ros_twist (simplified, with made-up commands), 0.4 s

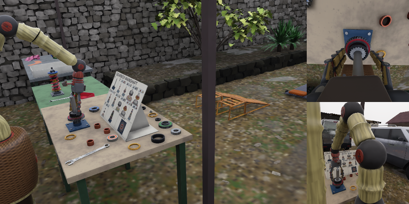R 479 43 108, -25 -3 -97, 13 -99 0, 86. Base. Camera 319 -1499 670, 38 86 -35, 90 -43 -7

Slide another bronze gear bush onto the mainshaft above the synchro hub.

twist: {linear: {x: 0.001, y: 0.000, z: 0.185}, angular: {x: 0.02, y: -0.05, z: -0.03}}
gripper: {position: 0.086}
cmd_vel: {linear: {x: 0.000, y: 0.000}, angular: {z: 0.000}}
